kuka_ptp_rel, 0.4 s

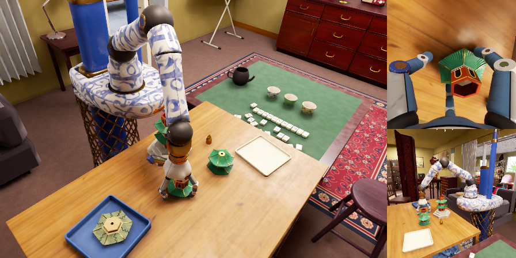R joints 9 51 -12 93 11 36 -115, 541 -166 17, 0 -5 -100, 0 100 -5, 93, tips 0 -49 147, 53 24 147, -52 23 147. Torso joints 583. Base. Camera 930 -557 757, -49 59 -64, 73 68 5

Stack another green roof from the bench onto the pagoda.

PTP_REL {A1 0.64, A2 -8.37, A3 -1.01, A4 -0.58, A5 0.92, A6 9.97, A7 -2.43}
GRIP(78.5)
